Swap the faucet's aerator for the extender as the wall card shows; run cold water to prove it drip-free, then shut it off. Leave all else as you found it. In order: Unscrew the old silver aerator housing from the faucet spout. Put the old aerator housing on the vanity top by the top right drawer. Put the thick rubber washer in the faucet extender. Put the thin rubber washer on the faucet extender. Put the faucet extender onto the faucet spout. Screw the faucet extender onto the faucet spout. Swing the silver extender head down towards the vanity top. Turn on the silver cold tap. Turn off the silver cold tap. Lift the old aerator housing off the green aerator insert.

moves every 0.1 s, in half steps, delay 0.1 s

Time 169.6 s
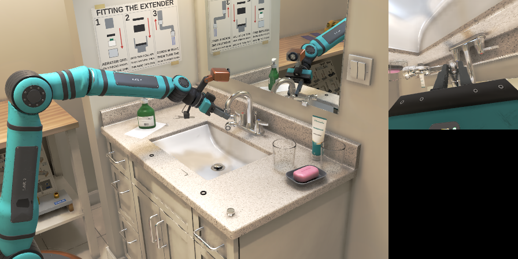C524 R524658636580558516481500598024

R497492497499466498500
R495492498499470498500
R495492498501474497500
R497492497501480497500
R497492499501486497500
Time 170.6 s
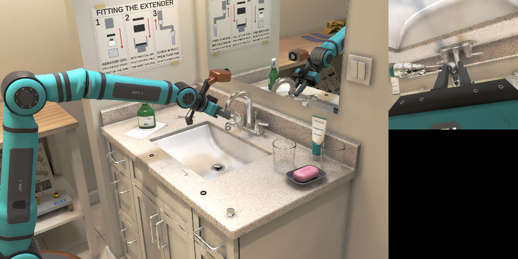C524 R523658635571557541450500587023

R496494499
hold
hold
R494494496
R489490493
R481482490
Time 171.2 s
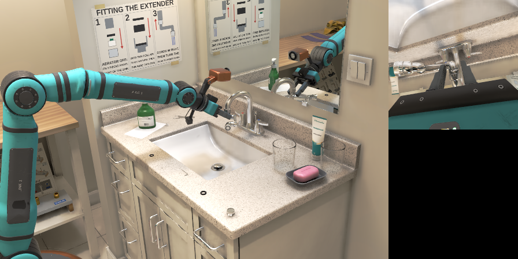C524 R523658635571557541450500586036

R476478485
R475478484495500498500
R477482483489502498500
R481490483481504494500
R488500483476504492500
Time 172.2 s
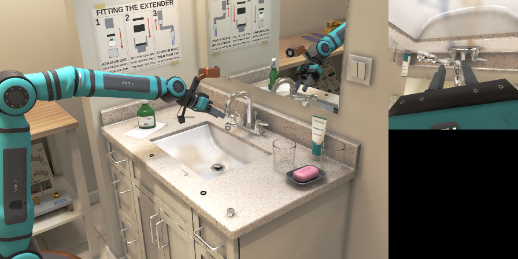C524 R517655629578559521455529584039

R498510471441512477500
R497510469433514473500
R495506468428514471500
R493502469425514470500
R493502469423514469503
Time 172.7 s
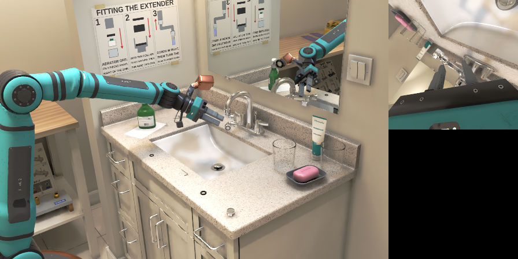C524 R517659622588545487472573562039

R494500470425516470500
R499500473430514472500
R510500475445512477500
R521500475460508483500
R533498475477506489500
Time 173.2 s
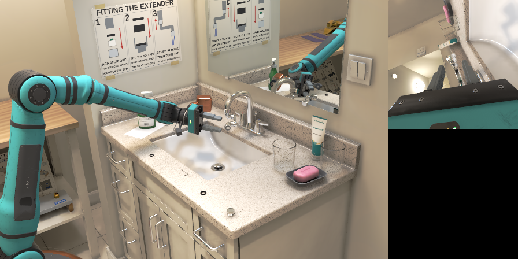C524 R517659616592509461496599513042

R540498475
R539498477
R532498482
R521496486
R512496491500500500460
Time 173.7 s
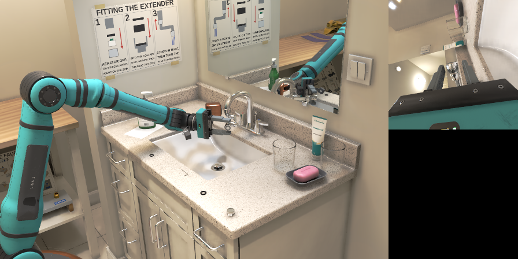C524 R525660611591501458500600503042

R503496497500500500460
R499496498500500500471
hold
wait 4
R499500498508500499500
R497502499517500500500
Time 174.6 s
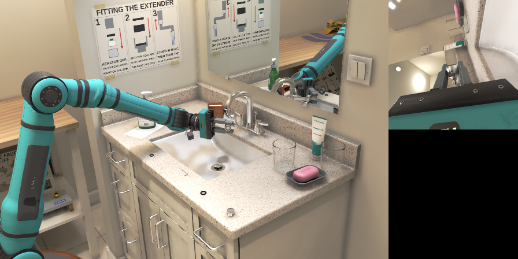C524 R527660610591501458500600503024

R498506501532500499500
R498508501545500501500
R499510503551500501500
R497510503556500501500
R498510505556500501500
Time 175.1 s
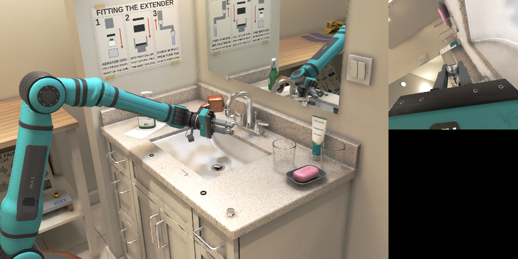C524 R527662611591513460501595533024

R498510505556498501500
R496508508556498501500
R496508508556498501500
R495506510556498501500
R495506510556498501500
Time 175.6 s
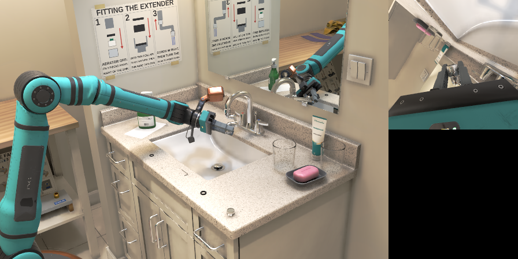C524 R527665613591528470501570571024

R496504512556498501500
R496504512556498501500
R496502512556498501500
R494500513554498502500
R495500515554498502500
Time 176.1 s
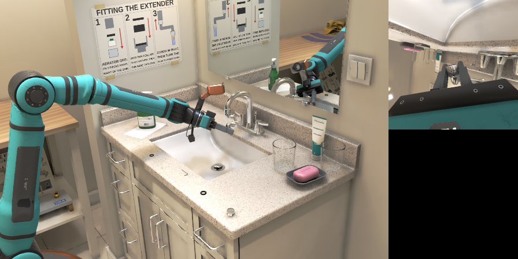C524 R528667616591538486501532595024

R494498513551498501500
R495496510540498500500
R494496506528498501500
R495496504515498501500
hold
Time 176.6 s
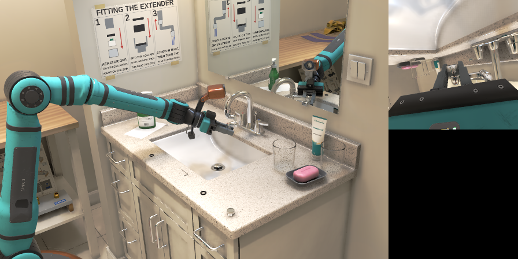C524 R528668618591541499501500600024

R496494499502498499500
hold
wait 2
R496496499500498500518
hold
hold
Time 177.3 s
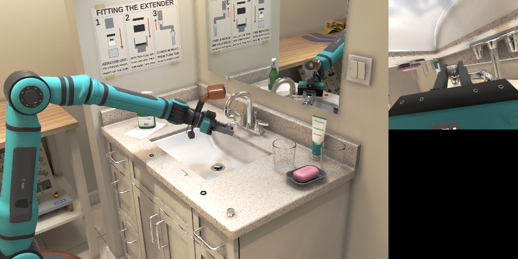C524 R528668619591541500501498600026

R497496499
R493496498
R487492498
R474486499
R459478498
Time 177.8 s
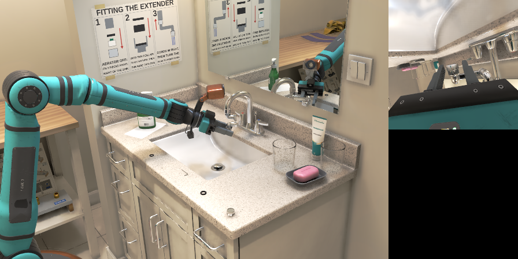C524 R526667619591541500501498600042

R449470495500496500500
R446462492499490503500
R454458489499482504500
R465454487498474507500
R478450487498468507500
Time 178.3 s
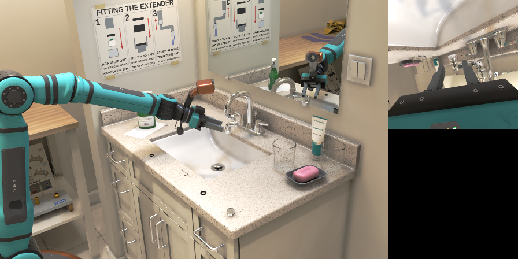C524 R516661618591542505495498600042

R486454486500468506500
R490460489501474504500
R492466490501478502500
R493472492499482503500
R495476491499484503500
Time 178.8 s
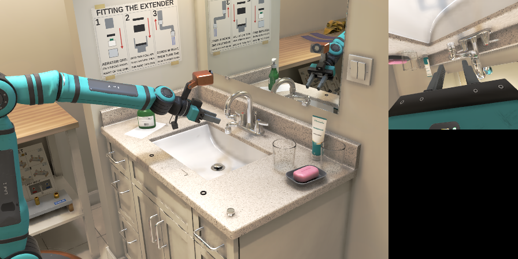C524 R513651615585546525473498596042

R495480493499486503500
R495480493500488500500
R496482495500488500500
R499482496498488501500
R501486497499486503500
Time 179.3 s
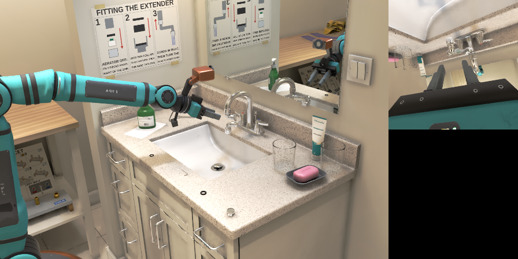C524 R512647614581547534462499593042

R506490498499484503500
R509492501499480503500
R512490504497478503500
R517490506496472506497
R522488509496464506500
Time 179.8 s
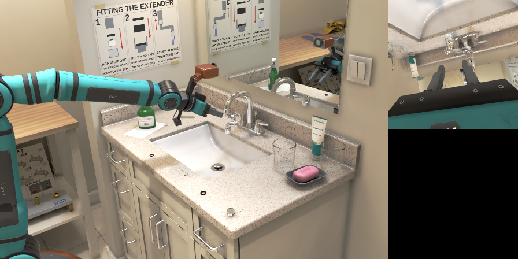C524 R514645614575550544450499586042

R538490516494450506500
R551488524494438506500
R566496529492428507500
R576506534491426505500
R583520536491428503500
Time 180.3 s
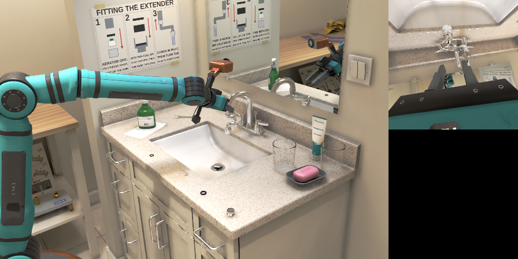C524 R524644619548557567419500559039

R586532537492436503500
R586542539492442503500
R587548541492450503500
R588554543492456501500
R580558539494460500500
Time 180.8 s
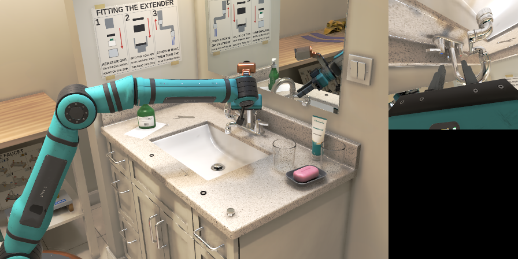C524 R545651628509563577401501512039

R570560534494466500500
R549558523496474501500
R529552515498484501500
R510540505
R503530501
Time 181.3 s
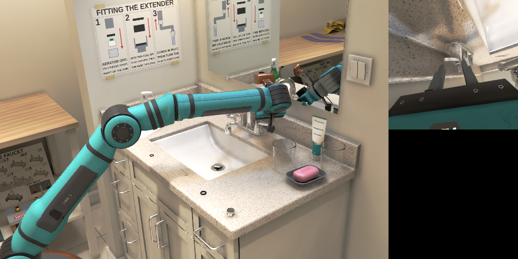C524 R560666635490567574401500486039

R499520498
R499512498
hold
R497498499
hold
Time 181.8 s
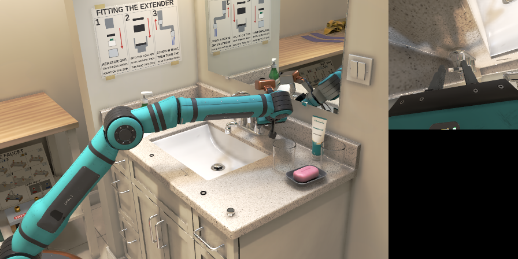C524 R561671635489566574401500486039

hold
R492496496
R488496496500502500500
R485496495500504500500
R487496494500506500497
R487496494500508500500
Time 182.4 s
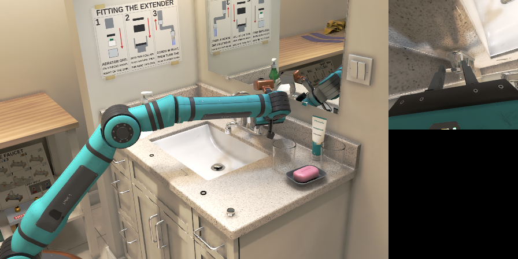C524 R559671635491566574401500487039

R487496492500510500500
R483496494500512500500
R481496494500514500500
R479496495500514500500
R478496497500514500497
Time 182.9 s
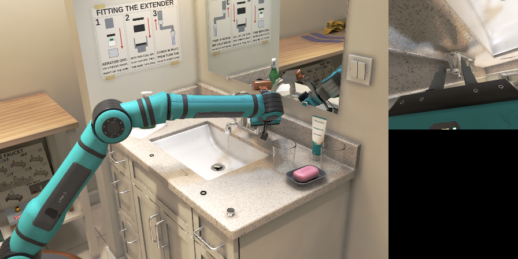C524 R557671633498567575400500497037

R478496497500514500500
R478496499500514500500
R479496501500512500500
R482496502500510500500
R482496504500508500500
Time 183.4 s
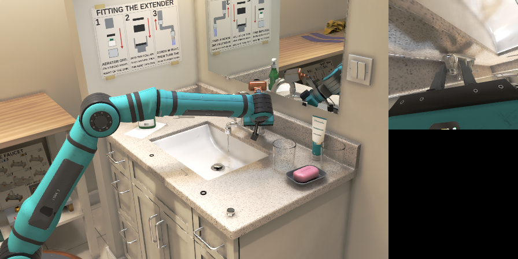C524 R553671632507567574400500509034

R485496505500506500500
R489496506500504500497
hold
hold
hold
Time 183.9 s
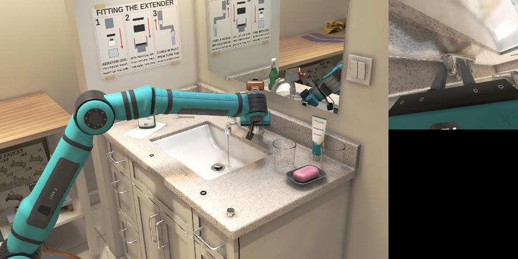C524 R551671633511567573401500514032

hold
hold
hold
hold
hold
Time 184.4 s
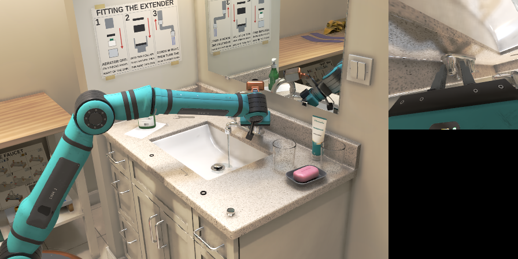C524 R551671633511567573401500514032

hold
hold
hold
hold
hold
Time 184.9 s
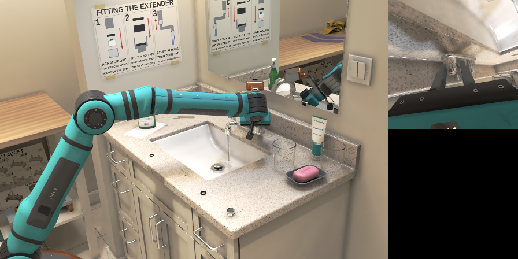C524 R551671633511567573401500514032

hold
hold
hold
hold
hold
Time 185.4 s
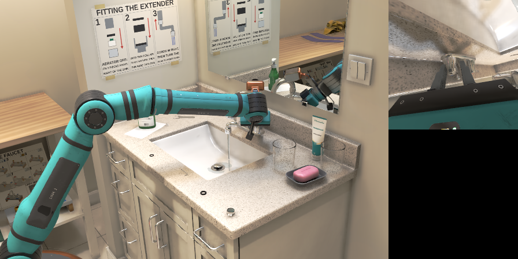C524 R551671633511567573401500514032

hold
hold
hold
hold
hold
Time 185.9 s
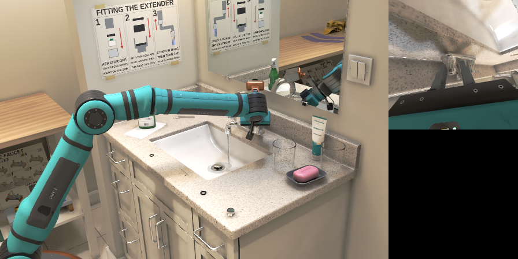C524 R551671633511567573401500514032

hold
hold
hold
hold
hold
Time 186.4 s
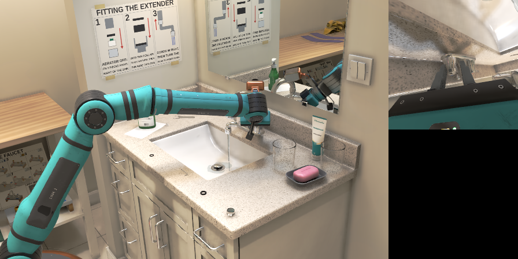C524 R551671633511567573401500514032

hold
hold
hold
hold
hold
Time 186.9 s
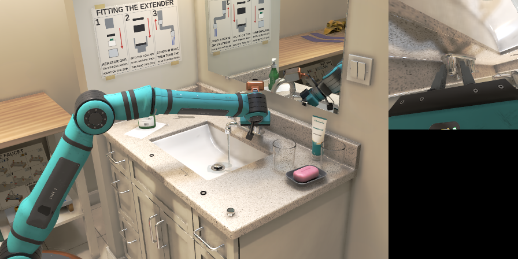C524 R551671633511567573401500514032

hold
hold
R508488505500500500500
R521480505
R526482501502496499500
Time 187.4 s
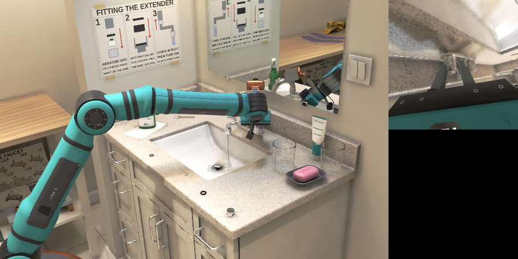C524 R552670634511567573401500515031

R523490494502488499500
R519494493500482500500
R519494495500480500500
R523496498500480500500
R522496501502480499500
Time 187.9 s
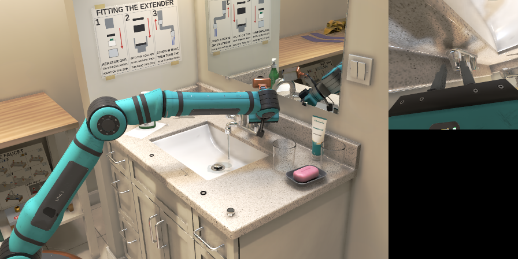C524 R558668633502567574400500503032

R520498503502482499500
R518498504502484499500
R517498505500486500500
R515500505500486500500
R511500507500488500500
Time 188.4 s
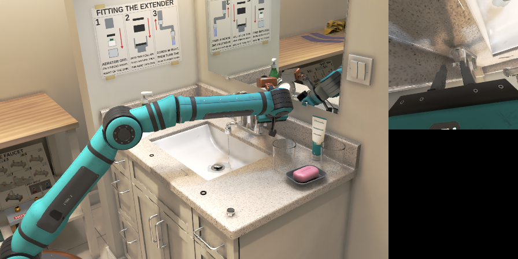C524 R562668633491567574401500488032

R509500507501490497500
R509500507501490497500
R509500507499492498500
hold
hold
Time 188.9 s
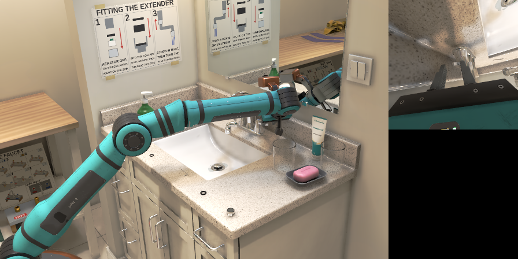C524 R564668634484567573402499479034

hold
R501502504
R500498500
R495492493
R492480484501504497504
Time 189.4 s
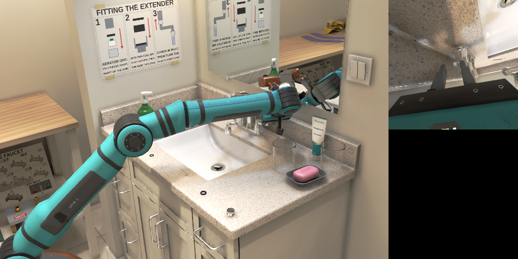C524 R564668634484567572402499479032

R484464468501504497500
R476450451499506498509
R463448439499510498500
R453448430498514501512
R440452422498516501500
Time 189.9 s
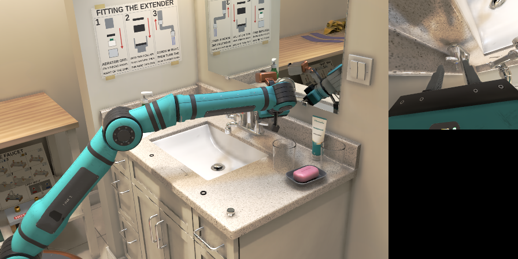C524 R559660625488567573401500484056

R430458419497518499511
R424466419497518499500
R417472419496518499511
R415480424496518499500
R414484427496516499508
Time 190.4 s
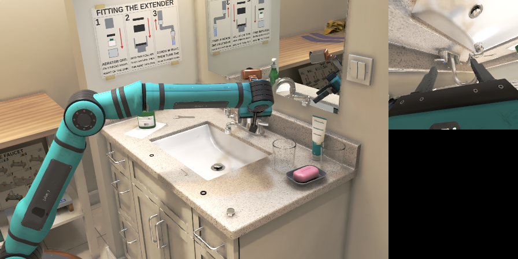C524 R542652606499568573400500498080

R417488435496514499500
R426492444496512499500
R443496459496510501500
R462498471
R480500486498504501500
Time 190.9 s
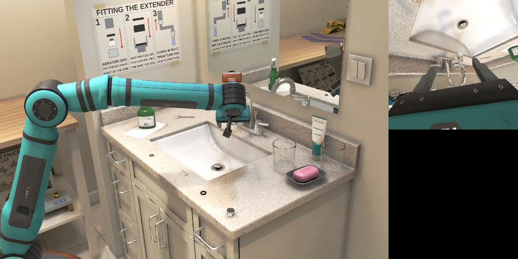C524 R525650593507570571400500509088

R492498495498502501503
hold
R497496499
hold
hold
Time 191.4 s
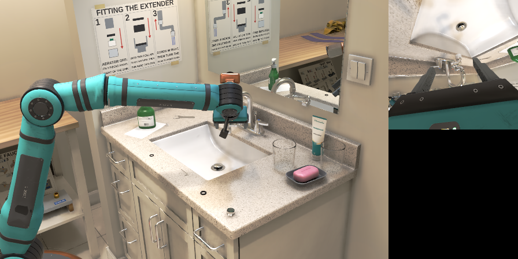C524 R524651592507571570401500510091

hold
R498500482496500499497
R496504461491500499489
R492510424483502500500
R489518393474504503491
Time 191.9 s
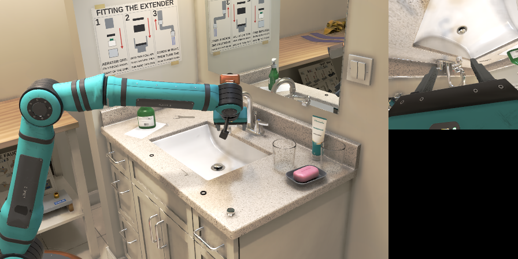C524 R524651588507573568401500510080

R486522367465506504500
R487526354462508505490
R484526346460508506500
R485526342460508506491
R485524342458506507500
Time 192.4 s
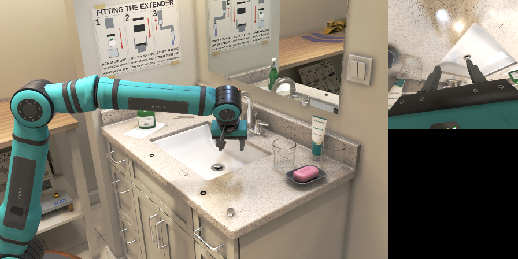C524 R521657556507589545401500516052

R483524342458506507491
R483524342458506507500
R484524344460508508493
R485528359462506507500
R487534381469506507500
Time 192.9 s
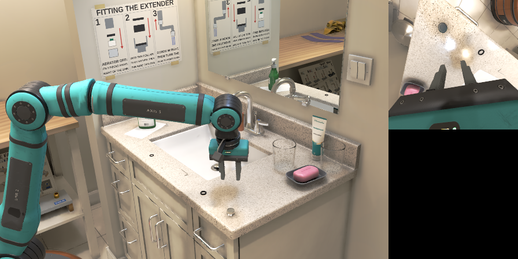C524 R517664519503599514402500521036

R490540419476504504500
R495544451486502503500
R496538478
R497528492
hold
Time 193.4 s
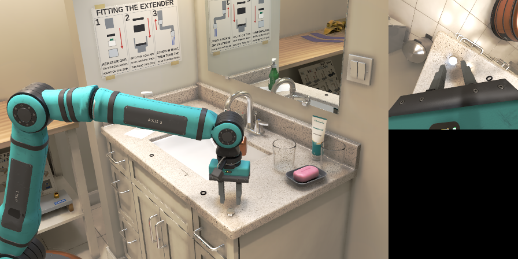C524 R516673504500600501403500523036

hold
R498498501
hold
hold
hold
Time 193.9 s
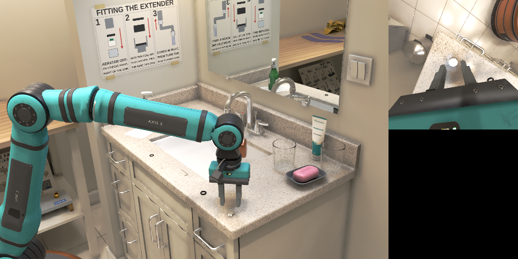C524 R516674504500600501403500523036

R498498501
R499498503
hold
hold
hold
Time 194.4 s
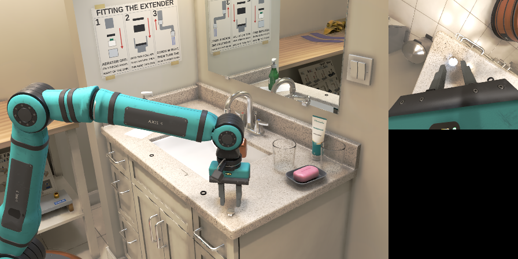C524 R516674505500600501403500523036

hold
hold
hold
R498504501
R497512499498500501500
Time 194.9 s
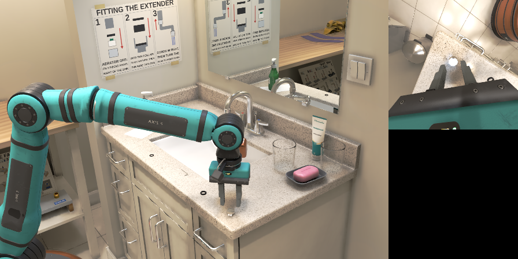C524 R516674505500600501403500523036

R497522499
R497526499
R498524501
R498520501
R498514501
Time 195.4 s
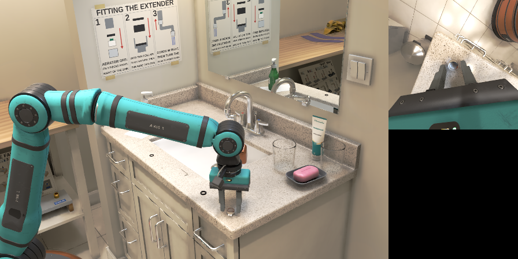C524 R516680505500600500403500523036

hold
hold
hold
R499498498499500498497
hold
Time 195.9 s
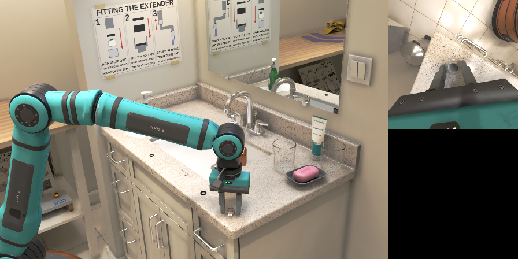C524 R516682505500600500403500523036

R498498501500500500497
hold
R498498501500500500497
hold
R497496499500500500497
